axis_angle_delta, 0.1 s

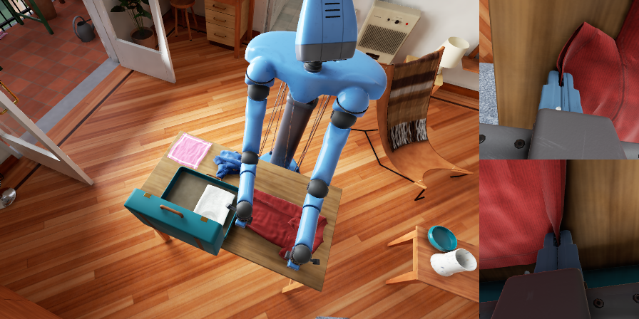R 610 -58 14, -5 0 -100, 100 0 -5, 6. L 692 235 14, -5 0 -100, -100 0 5, 4. Base. Camera 1011 34 1310, -50 -17 -85, -39 92 4

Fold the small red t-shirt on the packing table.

right position: -0.3 0.1 -0.2; rotation: -0.48 0.71 0.52 0.2; gripper: 0.6
left position: -0.2 0.0 -0.1; rotation: 0.06 1.00 -0.07 0.1; gripper: 0.6
base: 0.0 0.0 0.0
